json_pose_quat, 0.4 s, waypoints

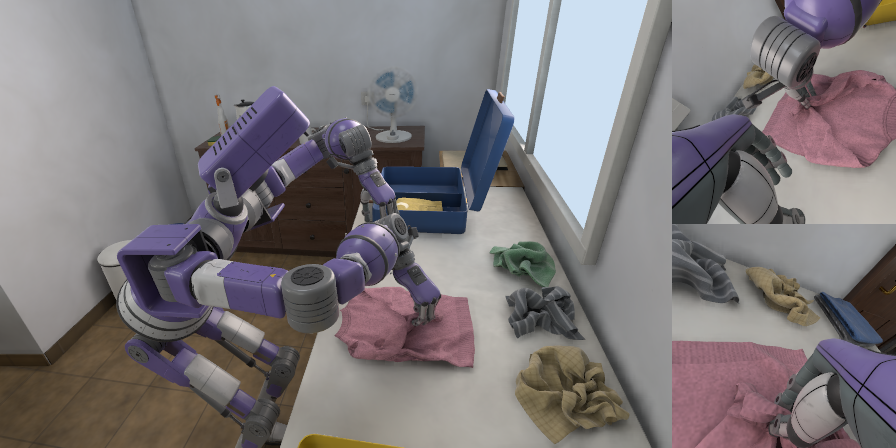R 591 -42 35, -1 0 -100, 75 -66 0, 0, tips 15 37 125, 22 49 125, 4 48 126, -12 47 122. L 451 159 172, -12 8 -99, -81 57 14, 34, tips 15 -22 124, 21 -71 125, 4 -72 125, -12 -72 122. Base. Camera 589 -750 690, -23 84 -49, 97 22 -7
{"right": {"position": [0.591, -0.042, 0.035], "rotation": [0.001, -0.911, -0.413, 0.003], "gripper": 0.000, "thumb": [0.015, 0.037, 0.125], "index": [0.022, 0.049, 0.125], "middle": [0.004, 0.048, 0.126], "ring": [-0.012, 0.047, 0.122]}, "left": {"position": [0.451, 0.159, 0.172], "rotation": [0.034, 0.461, -0.885, -0.062], "gripper": 0.034, "thumb": [0.015, -0.022, 0.124], "index": [0.021, -0.071, 0.125], "middle": [0.004, -0.072, 0.125], "ring": [-0.012, -0.072, 0.122]}, "base": [0.000, 0.000, 0.000]}

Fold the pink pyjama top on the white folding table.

{"right": {"position": [0.585, -0.072, 0.086], "rotation": [0.000, -0.883, -0.469, 0.002], "thumb": [0.020, 0.074, 0.105], "index": [0.018, 0.026, 0.114], "middle": [0.005, 0.036, 0.119], "ring": [-0.012, 0.047, 0.121]}, "left": {"position": [0.451, 0.158, 0.172], "gripper": 0.035, "index": [0.021, -0.072, 0.126], "middle": [0.004, -0.073, 0.125], "ring": [-0.012, -0.072, 0.121]}}
